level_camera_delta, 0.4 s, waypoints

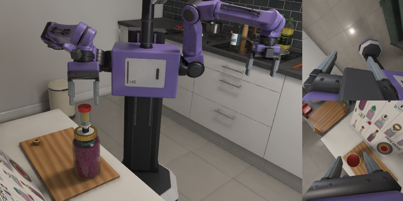R -189 395 815, 8 87 -49, -99 0 -15, 64. L 474 373 1124, 0 100 0, -100 0 -1, 94. Base. Camera 687, 2 42 91, 100 -6 0

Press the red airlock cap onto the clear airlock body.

R492458554499500500511 L500500501 B500500500
